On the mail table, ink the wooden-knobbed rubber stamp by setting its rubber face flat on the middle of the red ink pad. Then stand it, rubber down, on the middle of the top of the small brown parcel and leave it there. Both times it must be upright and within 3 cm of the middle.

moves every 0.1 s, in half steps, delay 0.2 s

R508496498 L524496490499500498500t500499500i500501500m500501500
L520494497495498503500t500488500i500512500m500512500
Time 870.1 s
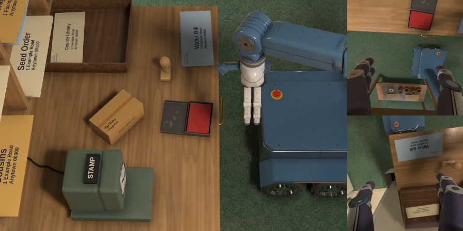C558 R492807566501600500490500401126t500425646i512574647m488574647e565707578 L543801451504600498505502600126t500575645i512426647m488426647e615721416

R507498494498498501500 L513504509486494516500
L499510527482494525500t500489500i500511500m500511500
L485516545483496531500t500493499i500511499m500511499
L473522561486500535500t500494500i500511500m500511500
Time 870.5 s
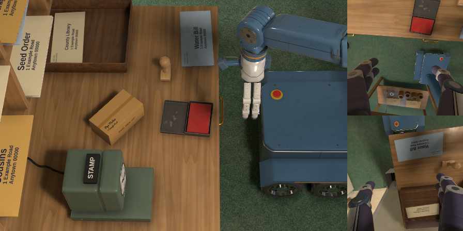C558 R492807565501600499490499400126t500425646i512574647m488574647e566707578 L541801454496599491501509600110t500564646i512437647m488437647e613715418

L464524574491504536500t500494500i500511500m500511500
L457524580496510532500t500494500i500512500m500512500
L455526582501514527500t500493500i500512500m500512500
R509496496 L457526580506516521500t500492500i500510500m500510500
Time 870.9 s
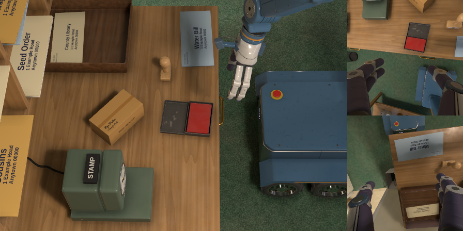C558 R492807565501600499490499400126t500425646i512574647m488574647e566707578 L532806468472594480498520598091t500557646i512449647m488449647e594688443

L456526576507516517500t500491500i500505500m500505500
L454526576508514514500t500491500i500503500m500503500
L452524577508510514500t500491500
L450524579510506514500t500500499i500504500m500504500
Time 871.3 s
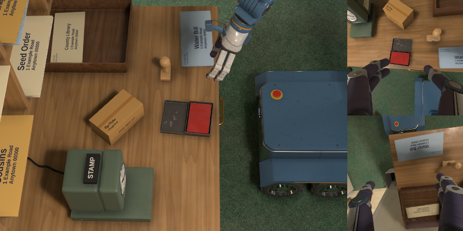C558 R492807565501600499490499400126t500425646i512574647m488574647e566707578 L520811485457589486506518598071t500548646i512459647m488460647e576681482

L449526582512502513500t500492499i500510499m500510499
L446530578514498513500t500496500i500503500m500503500
L444536571515496510500t500488499i500505499m500505499
L450540552517494508500t500501500i500495500m500495500
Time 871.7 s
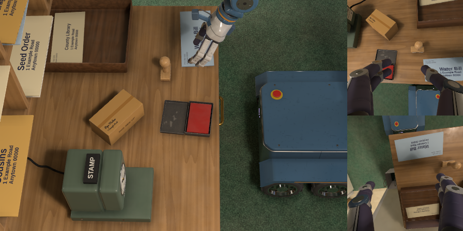C558 R492807565501600499490499400126t500425646i512574647m488574647e566707578 L509817501449586493507513599059t500541645i512465646m488465646e569688509

L457540534515492509500
L468532519512490507500
L481520507510490506500
L494508502505494505500
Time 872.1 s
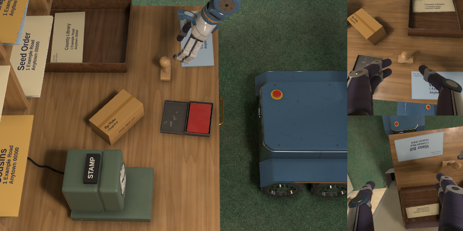C558 R492807565501600499490499400126t500425646i512574647m488574647e566707578 L498827511445583498501503600059t500539645i512463646m488463646e563699517

hold
hold
L502498501
L502498501
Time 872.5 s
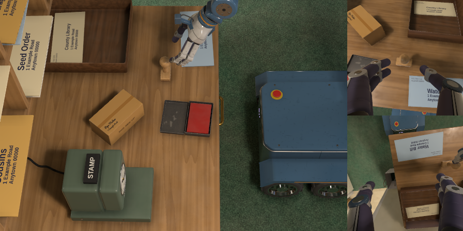C558 R492807565501600499490499400126t500425646i512574647m488574647e566707578 L496829511443582499497500600061t500540645i512462646m488462646e561703516

hold
hold
hold
L507494502
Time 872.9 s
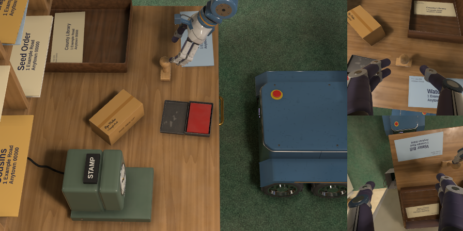C558 R492807565501600499490499400126t500425646i512574647m488574647e566707578 L496829511443582499497500600061t500540645i512462646m488462646e561703516

hold
L507496502
hold
L504498501
